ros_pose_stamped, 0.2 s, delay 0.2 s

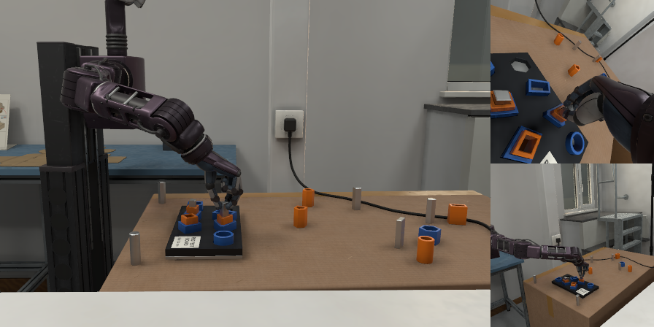R 475 -522 77, 3 1 -100, 88 48 3, 4, tips 13 30 104, 21 48 106, 5 47 105, -8 35 49, -18 35 45. Base. Camera 616 -1364 321, -11 98 -19, 99 12 1
pose: {position: {x: 0.4746, y: -0.5221, z: 0.0769}, orientation: {x: 0.509, y: 0.860, z: 0.012, w: 0.010}}
gripper: {position: 0.0044}
thumb: {thumb_x: 0.0127, thumb_y: 0.0301, thumb_z: 0.1044}
index: {index_x: 0.0208, index_y: 0.0476, index_z: 0.1056}
middle: {middle_x: 0.0047, middle_y: 0.0467, middle_z: 0.1051}
ring: {ring_x: -0.0082, ring_y: 0.0351, ring_z: 0.0493}
little: {little_x: -0.0183, little_y: 0.0346, little_z: 0.0449}
base: {forward: 0.0000, left: 0.0000, turn_left: 0.000}

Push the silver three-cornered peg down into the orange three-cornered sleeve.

pose: {position: {x: 0.4747, y: -0.5209, z: 0.0614}, orientation: {x: 0.509, y: 0.861, z: 0.012, w: 0.010}}
gripper: {position: 0.0000}
thumb: {thumb_x: 0.0131, thumb_y: 0.0374, thumb_z: 0.1023}
index: {index_x: 0.0198, index_y: 0.0437, index_z: 0.1044}
middle: {middle_x: 0.0054, middle_y: 0.0435, middle_z: 0.1039}
ring: {ring_x: -0.0082, ring_y: 0.0345, ring_z: 0.0496}
little: {little_x: -0.0181, little_y: 0.0344, little_z: 0.0451}
base: {forward: -0.0001, left: -0.0001, turn_left: 0.000}
